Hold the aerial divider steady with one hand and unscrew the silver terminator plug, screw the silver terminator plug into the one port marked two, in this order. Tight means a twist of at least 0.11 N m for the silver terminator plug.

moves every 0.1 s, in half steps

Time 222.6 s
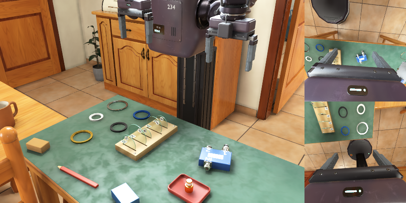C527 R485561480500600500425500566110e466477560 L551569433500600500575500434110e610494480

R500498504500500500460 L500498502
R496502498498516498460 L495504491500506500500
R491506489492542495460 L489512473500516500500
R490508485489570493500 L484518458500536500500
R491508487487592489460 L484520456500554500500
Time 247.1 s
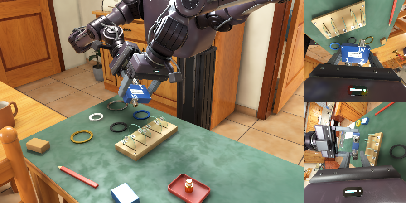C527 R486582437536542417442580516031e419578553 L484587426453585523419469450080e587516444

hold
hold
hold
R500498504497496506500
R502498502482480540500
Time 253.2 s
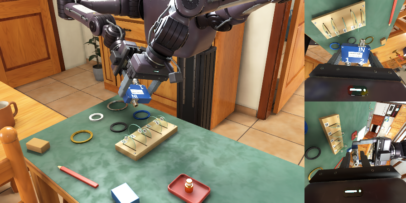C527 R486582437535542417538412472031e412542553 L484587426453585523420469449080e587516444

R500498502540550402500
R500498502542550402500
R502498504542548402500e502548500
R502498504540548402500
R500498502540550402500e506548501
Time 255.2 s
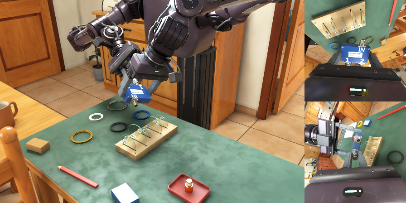C527 R486582437536542417425566501019e418576554 L484587426453585523420469449080e587516444

R500498504460452594500
R500498504458450598500
R500498504458450598500e486448499
R500498504458452598500
R500498504458452598500
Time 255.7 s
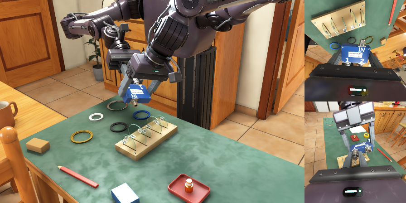C527 R486582437536542417417473451019e413562554 L484587426453585523420469450080e587516444

R500498502458452598500e492450497
R500498502457452600500
R500498504457452600500
R500498504458450598500e498450496 Le494500499
R500498502458450598500
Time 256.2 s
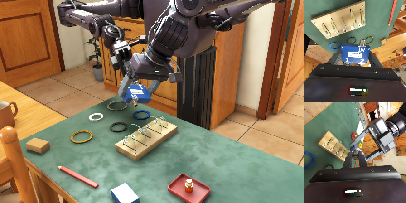C527 R486582437536542417503410456019e412549554 L484587426453585522420469449080e587515444

R500498502458452598500
R500498502458452598500e504448496
R500498502458452598500
R500496502457450600500
R500498504457450600500e513448493
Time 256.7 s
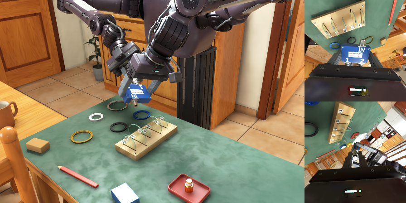C527 R486582437536542417586450512019e413535552 L484587426452585523420469449080e587515445

R500498502458450598500
R500498502458452598500
R500496502458452598500e523448488
R500498502458450598500
R500496502458450598500
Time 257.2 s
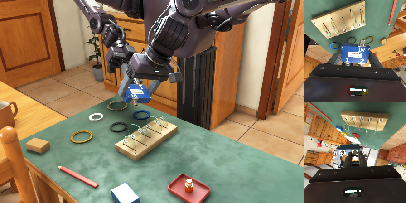C527 R486582437536542417570546554019e419520551 L484587426453585523420469449080e587516445

R500496504458450598500e531448489
R499496506458452598500
R499496506458452598500
R499496506458450598500e544452486
R497496506458450598500
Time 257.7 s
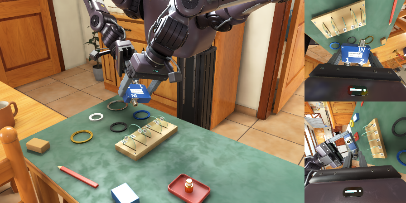C527 R485582438536542417475590535019e429506548 L484587426453585523419469449080e587515445

R497496506460454592500
R499496508476472558500
R499498506492490519500
hold
hold
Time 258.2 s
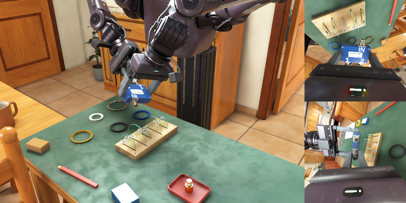C527 R485582438536542417441579515019e435500547 L484587426453585523420469449080e587515444

R497496506
R495492510e504494502
R489490507
R482488502
R469484491
